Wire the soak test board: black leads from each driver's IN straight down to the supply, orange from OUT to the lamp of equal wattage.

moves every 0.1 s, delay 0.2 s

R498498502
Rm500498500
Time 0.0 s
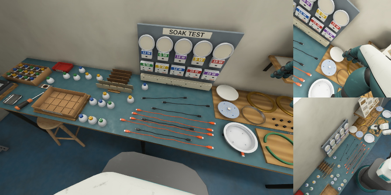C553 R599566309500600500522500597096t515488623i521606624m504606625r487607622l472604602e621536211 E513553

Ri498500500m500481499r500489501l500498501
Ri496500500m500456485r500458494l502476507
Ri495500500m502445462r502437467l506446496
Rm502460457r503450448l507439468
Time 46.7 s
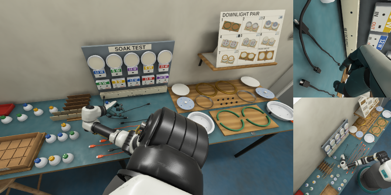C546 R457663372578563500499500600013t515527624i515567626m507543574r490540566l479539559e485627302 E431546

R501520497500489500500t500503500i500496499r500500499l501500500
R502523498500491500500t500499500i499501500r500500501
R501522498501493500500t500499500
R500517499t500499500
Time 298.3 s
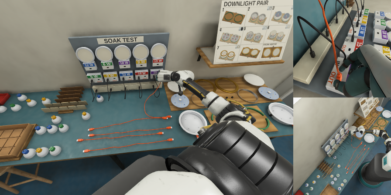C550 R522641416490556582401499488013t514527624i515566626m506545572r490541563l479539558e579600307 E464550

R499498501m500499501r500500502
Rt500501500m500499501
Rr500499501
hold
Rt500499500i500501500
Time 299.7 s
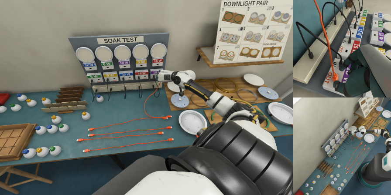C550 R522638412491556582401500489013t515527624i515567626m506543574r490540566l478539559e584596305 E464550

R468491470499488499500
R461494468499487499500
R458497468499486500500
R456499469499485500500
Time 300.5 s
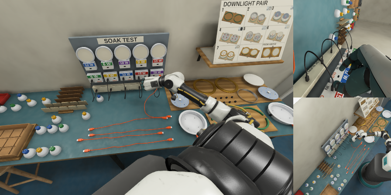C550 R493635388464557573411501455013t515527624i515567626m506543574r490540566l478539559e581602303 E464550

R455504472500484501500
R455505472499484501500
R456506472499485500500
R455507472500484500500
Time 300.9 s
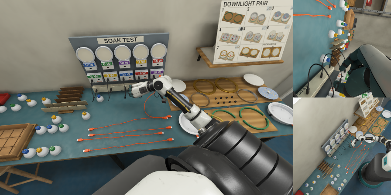C550 R473636376447557563423500436013t515527624i515567626m506543574r490540566l478539559e565616300 E464550

R454507472500484501500
R456507473500484501500
R455508472500484501500
R455509472500484500500
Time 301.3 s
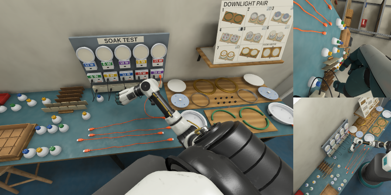C550 R454640364434556550440499420013t515527624i515567626m506543574r490540566l478539559e544625296 E464550

R456509472500485500500
R457511472500485500500
R457513471500484500500
R459516472500485500500
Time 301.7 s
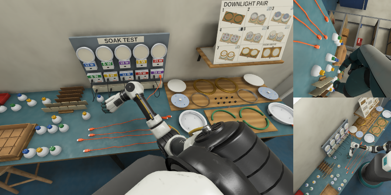C550 R435644351424555533460499408013t515527624i515567626m506543574r490540566l478539559e523628293 E464550

R461520473500486499500
R467524475501488499500
R476524480501492499500
R486523486500495499500
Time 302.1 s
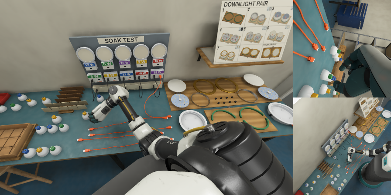C550 R418653339418555516481499402013t515527624i515567626m506543574r490540566l478539559e504624290 E464550

R493518492
R498509497
R500502498
hold
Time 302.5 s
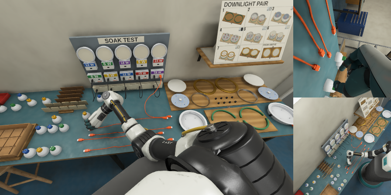C550 R413662335418556511487500401013t515527624i515567626m506543574r490540566l478539559e497622290 E464550

hold
R500509499501499500500t500498500i500502500
R500520500
R500527500500499500500
R500527500
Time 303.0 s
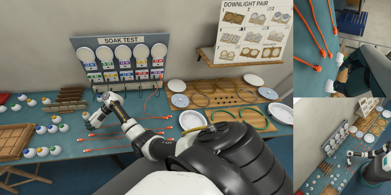C550 R412664334418556511487500401013t515527624i515567626m506543574r490540566l478539559e497622290 E464550

R501522500
R501515499
R500507498
hold
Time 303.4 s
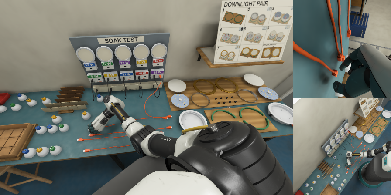C550 R413675335418556510488500401016t514525624i515568626m506543574r490540566l478539559e496619294 E464550

Rt501500500
hold
Rt501506500i501494500
Rt501505500
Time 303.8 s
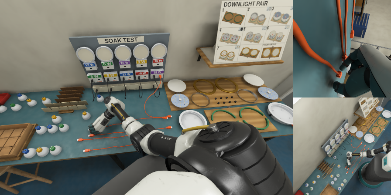C550 R412677335418556510488500401016t514525624i515568626m506543574r490540566l478539559e495619295 E464550

Rt501505500i501493500
Rt501505500i501492499
Ri501491499
Rt500505500i501492499
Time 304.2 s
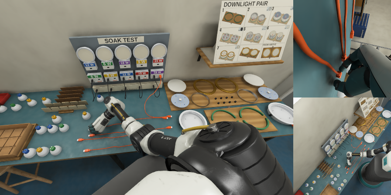C550 R412677335417556510488500401009t515530624i515565626m506543574r490540566l478539559e495619295 E464550

Rt500505500i501492500
Rt501501500i501495499
Rt501505498i502491497m500500499r500500499l501500499
Rt501510496i502487494m500500497r500500497l501500497
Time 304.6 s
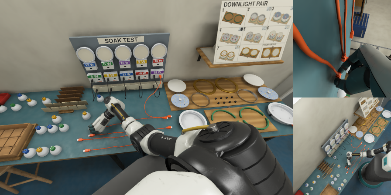C550 R412677335417556510488500401004t515533625i515561627m506543574r490540566l478539559e495619295 E464550

Rt502513495i503485494
R501501500t501512496m500500497r500500497l501500497
Rm500500497r500500497l500500498
Rm500500497r500500497l500500498
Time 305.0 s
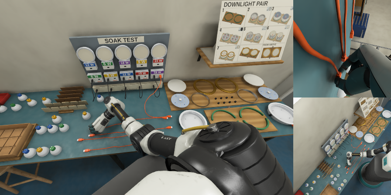C550 R412677335417556510488500401001t515535624i516559626m506544572r490540563l479539557e495619295 E464550

Rm500500497r500500497l500500498
R501499500t501513496i503483494m500500497r500500497l500501498
R501489501t501514495i503481493m500500497l500501498
R501475502500500500500t501515495m500500497r500501498l500501498
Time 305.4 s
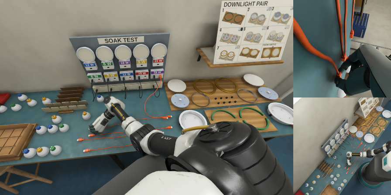C550 R412677335417555510488500401001t515535624i516560626m506544568r491540560l479539554e495619295 E464550

R503461506500502501500t501510497i502487496m500500497
R507455510500505501500t500506499i501491498l500501499
R512451514500508501500t501507498i502490497m500501498r499501499
R516450517499511501500t501510497i502488496l500501499
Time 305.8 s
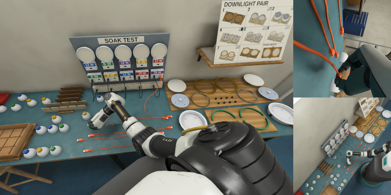C550 R414666337418555511486500401002t515535624i516559626m507544564r491540557l479541552e498621293 E464550

R521452520500513501500t501512496i502487495r499501499
R524454521500515501500t501514496i502486495r500502499
R527457522500516501500t501515495i503484494
R530460523500517501500t501517494i503483493
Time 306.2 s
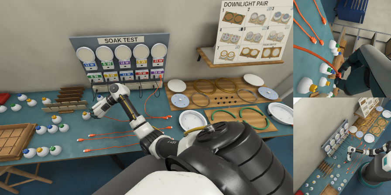C550 R421645346420555525470500405002t515534624i516558626m507545563r490541556l478542551e505624291 E464550

R533464524500518501500
R534467526501518501500
R536472527501518500500
R538476528501519500500t502514496i503485495
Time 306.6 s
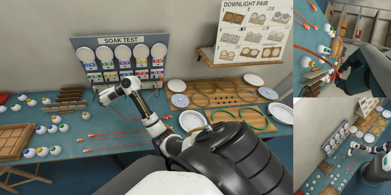C550 R435629357429554544447499415002t515534624i516558626m507545563r490543556l478542551e517627294 E464550

R540481530500519500500t502515495i503483494
R540486530501519500500t501514496i502485495
R541492531501519500500t501508498i501490497
R541497531500518499500t501507498
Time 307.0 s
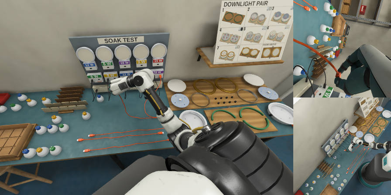C550 R452620371443554562426499433002t515535624i516558626m507545563r490543556l478542551e534625299 E464550

R541502532500518499500t501509497i502488496
R540507532501518500500t501511496i502487495
R539513532501517500500t501513496i502485495
R538517532500516499500t501515495i503484494
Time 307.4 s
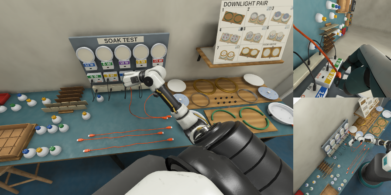C550 R470620385462554575411500455002t516534624i516558626m507545563r490543556l478542551e551621302 E464550

R535522532500515499500t501517494i503483493
R531526531501514500500
R526528528501512500500
R519525525500509500500
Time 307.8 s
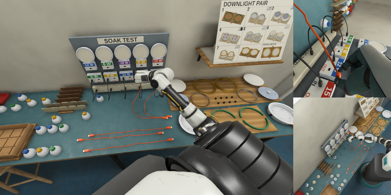C550 R487629399480555581403500476002t515534624i516558626m507545563r490543556l478542551e561617302 E464550

R510519520500506500500
R504513513500504499500
R501507506t501514496i503485495
Rt501508498i502490497
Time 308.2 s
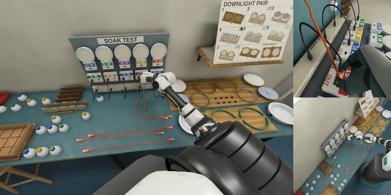C550 R495639409490555583401500488002t515534624i516558626m507545563r490543556l478542551e559617302 E464550

Rt500507498i501492497
hold
Ri501491497
R499498500499503502500t501508498i502490497
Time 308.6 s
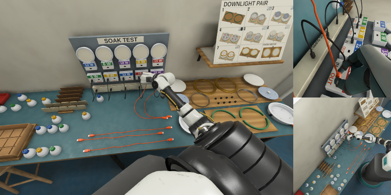C550 R495641411491555583401501489003t515534624i516559626m507545563r490543556l478542551e557618303 E464550

R499497501498505504500
R499496502497506504500
R499496502498505503500
R499497502499503502500
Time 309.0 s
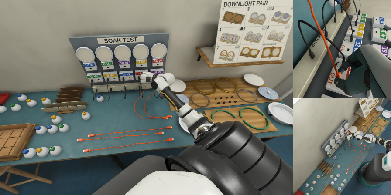C550 R495640411493556583400497494003t515534624i516558626m507545563r490543556l478542551e556618303 E464550

R499498503
R499498504
R499499505
hold
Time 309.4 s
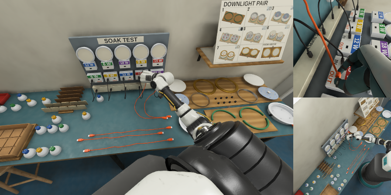C550 R495640413495557582400494498003t516534624i516558626m507545563r490543556l478542551e554619303 E464550

R499498501500500500500t501510497i501490497
Rt500512496i501488496
Rt501514495i502486495
Rt501516495i503484494
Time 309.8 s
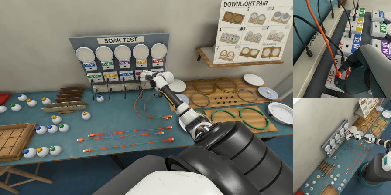C550 R495640414495558582400494498002t516534624i516558626m507545563r490543556l478542551e553618304 E464550

Rt501518493i503481492
R500498498t502519493i503480491
R500498496i503480492
R500499497500496500500t501516495i502484494
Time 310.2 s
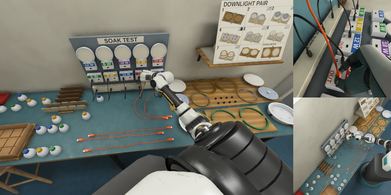C550 R495640414495558582400494498002t516535624i516558626m507545563r490543556l478542551e553618304 E464550

R500499498501494500500t501510497i500490496
R500498502501495500500t501508498i502491497
R499498504
Rt500510497i501490497
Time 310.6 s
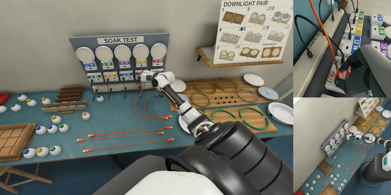C550 R495640413490557582400494493002t516534624i516558626m507545563r490543556l478542551e555617305 E464550

R498498502t500512496i501488496
Rt500514496i502486495
Rt500516495i503484494
Rt500517494i503482493
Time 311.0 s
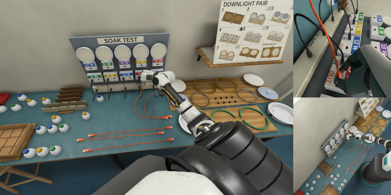C550 R495640415489557581401494491002t516534624i516558626m507545563r490543556l478542551e555617306 E464550

Rt500519493i503480492
R499498499
R500498497
R500498497501498500500
